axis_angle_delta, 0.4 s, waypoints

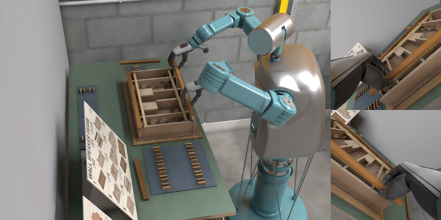R 539 -263 114, 19 8 -98, 94 26 20, 13, tips 14 32 124, 21 60 125, 4 61 125. L 451 42 118, 19 6 -98, -94 -27 -20, 13, tips 15 -33 124, 20 -61 125, 4 -61 125. Base. Camera 384 1507 1197, 9 -79 -61, -99 -12 1

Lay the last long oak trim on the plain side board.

right position: -0.6 0.3 -1.6; rotation: -0.02 -0.42 0.91 1.8; gripper: 0.0; thumb: 0.2 2.2 -0.8; index: -0.1 -1.4 -0.6; middle: 0.0 -1.0 -0.4
left position: -1.3 0.1 -1.6; rotation: 0.39 -0.38 0.84 1.7; gripper: 0.0; thumb: 0.2 -2.3 -0.9; index: 0.0 1.7 -0.7; middle: 0.0 1.0 -0.4
